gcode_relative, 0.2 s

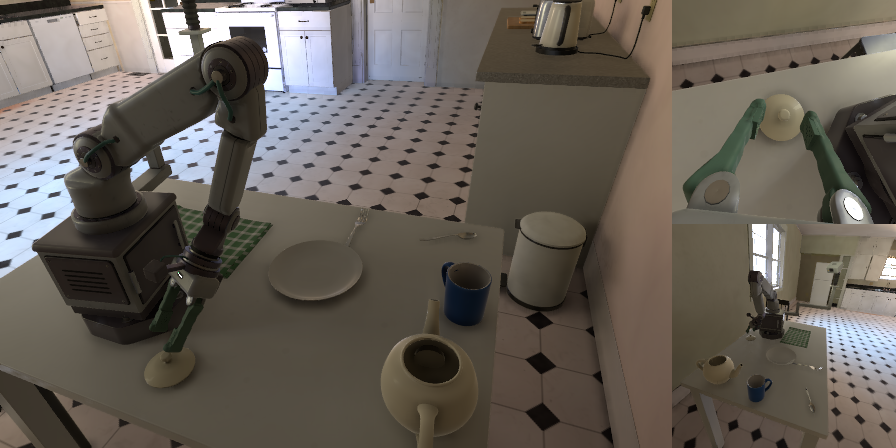R 154 -146 87, -39 -51 -77, -78 62 -1, 45. Camera 540 -561 601, -17 82 -55, 98 18 -5

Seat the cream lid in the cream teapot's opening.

G91 G1 X-10.3 Y-2.9 Z-20.6
